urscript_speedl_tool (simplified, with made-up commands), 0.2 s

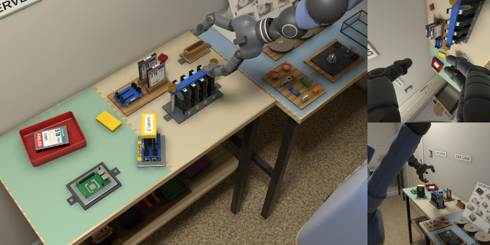R 61 880 927, -76 59 28, 34 72 -61, 80, tips 0 -52 176, 15 51 178, -15 51 178. Camera 1170, 0 79 61, 100 0 0

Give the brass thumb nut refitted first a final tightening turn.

speedl(in_tool([-0.003, 0.000, -0.003, 0.01, -0.04, -0.01]), a=5)
rq_move(121)
set_thumb([0.000, 0.000, 0.000])
set_index([0.000, 0.000, 0.000])
set_middle([0.000, 0.000, 0.000])
